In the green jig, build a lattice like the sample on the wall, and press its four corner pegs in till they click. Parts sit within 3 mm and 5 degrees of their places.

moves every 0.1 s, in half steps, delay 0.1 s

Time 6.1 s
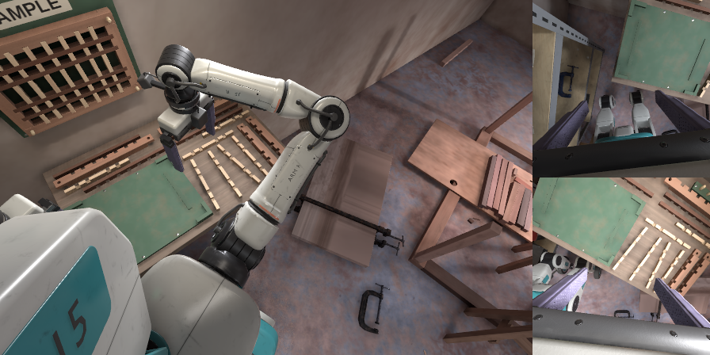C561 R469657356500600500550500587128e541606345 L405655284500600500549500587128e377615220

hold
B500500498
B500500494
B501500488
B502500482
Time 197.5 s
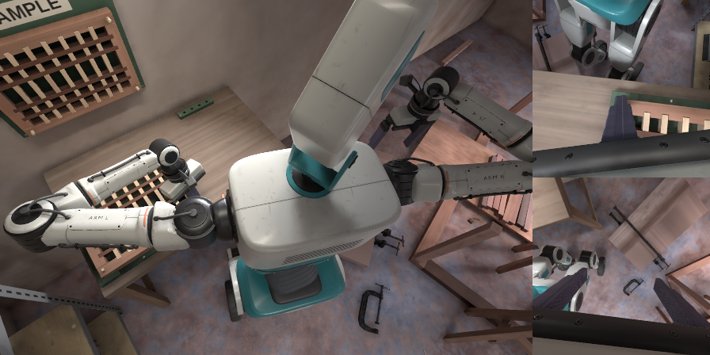C561 R616674378500600500597500524128e668614325 L468719338528594480440501420000e400642296

hold
L498534500
hold
R498500502 L498502502500500500510
L498502502500500500505
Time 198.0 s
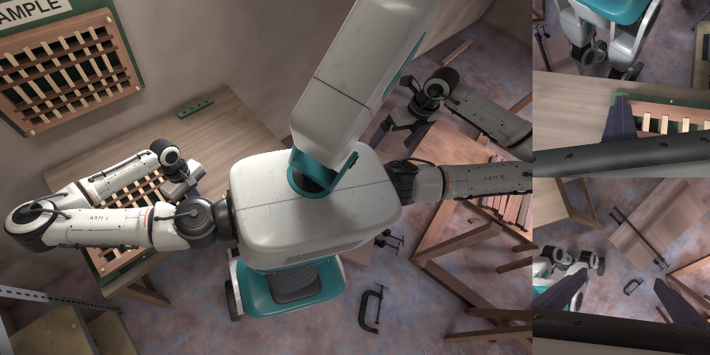C561 R616675378500600500597500524128e668614325 L468719338528594480440500420000e400642297

R498498502
hold
hold
hold
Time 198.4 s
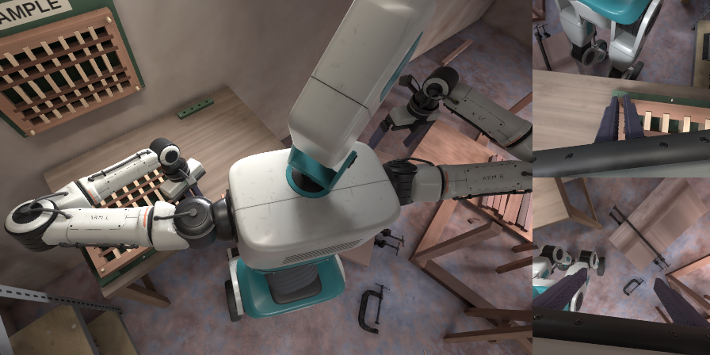C561 R616675379500600500597500524128e668614325 L468718339528594480440500420001e400642297

hold
L500510498
L500518498
L500526498
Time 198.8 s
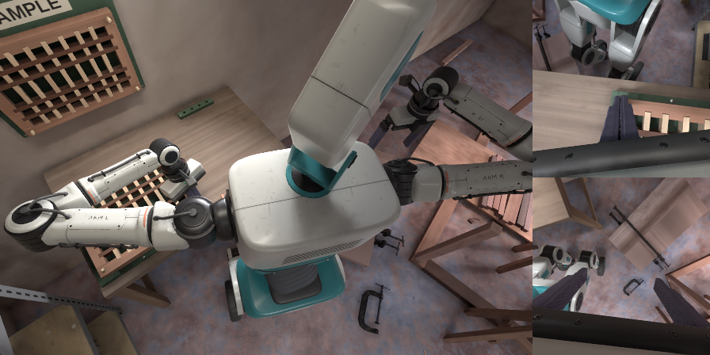C561 R616675379500600500597500524128e668614325 L468719339528594480440501420000e400642297

L500532498
hold
hold
L498500496
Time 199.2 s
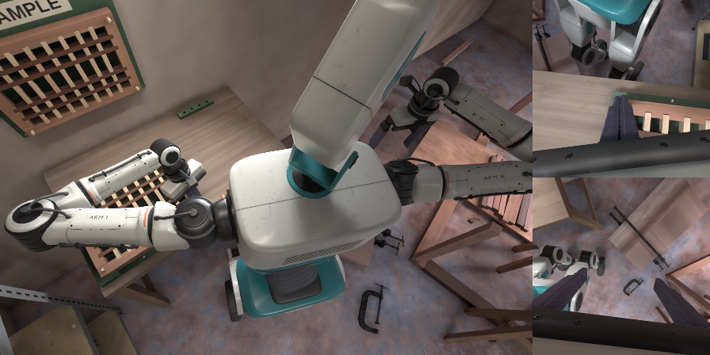C561 R616675378500600500597500524128e668614325 L469719339528594480440501420000e400642297

L498466496500500500540
L500426498500500498540
L502402500500500500540
L500398500498500500540
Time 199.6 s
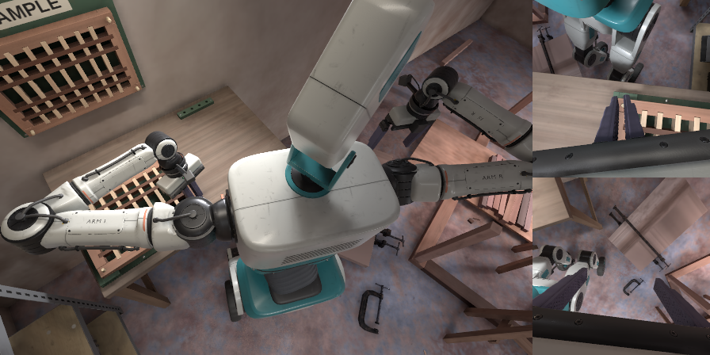C561 R616674379500600500597500524128e668614325 L468705338528594480440501420032e401640295

L500402500498500500538
L500416500
L500436500
L500464500
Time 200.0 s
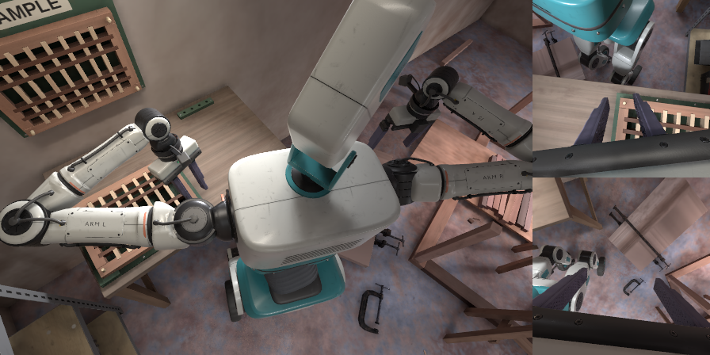C561 R616674379500600500597500524128e668614325 L468687338528594480440501420068e401637297

hold
hold
hold
hold
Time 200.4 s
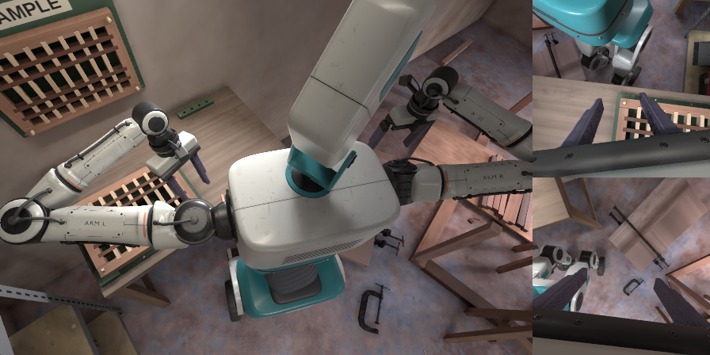C561 R616675379500600500597500524128e668614325 L468685338528594480440500420070e401636297

hold
hold
hold
hold
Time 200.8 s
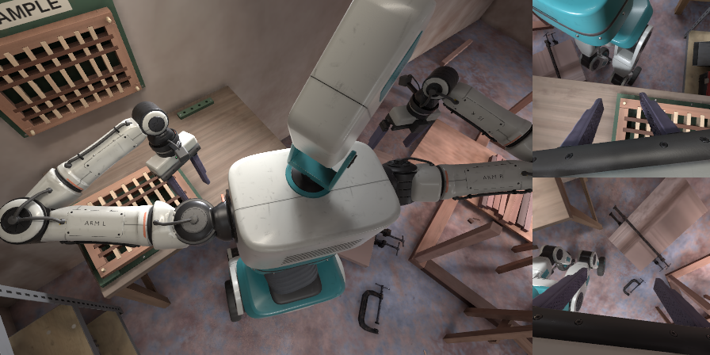C561 R616675379500600500597500524128e668614325 L468685338528594480440500420070e401636297

hold
hold
hold
hold
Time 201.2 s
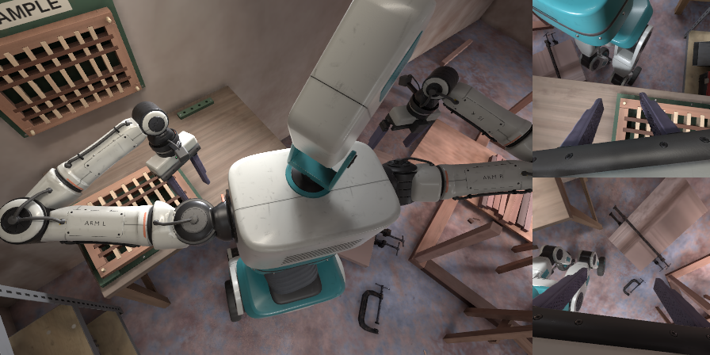C561 R616675379500600500597500524128e668614325 L468685338528594480440500420070e401636297

done
